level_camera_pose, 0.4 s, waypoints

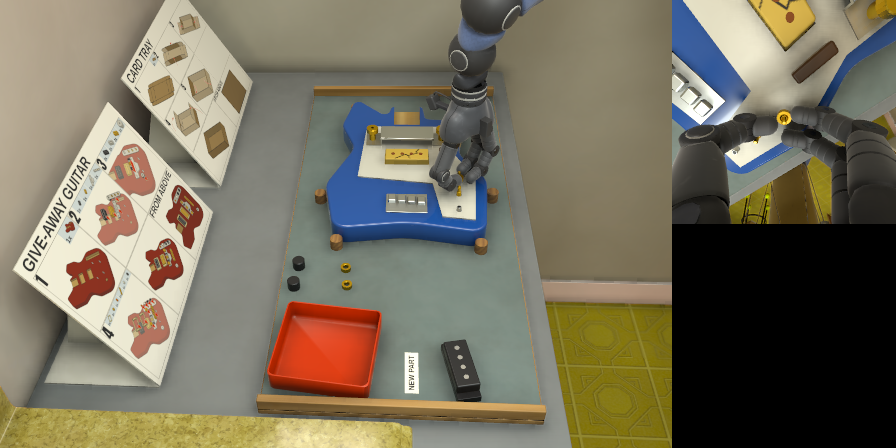R 197 851 1056, 1 100 -1, 74 0 67, 8, tips 0 -19 159, 15 17 161, -15 8 158. Base. Camera 911, -3 67 74, 100 5 0
R549713514501600499574500567008t500500500i500500500m500500500 B500500500

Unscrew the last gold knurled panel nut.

R548713513501600499600499505016t500498500i500503500m500511502
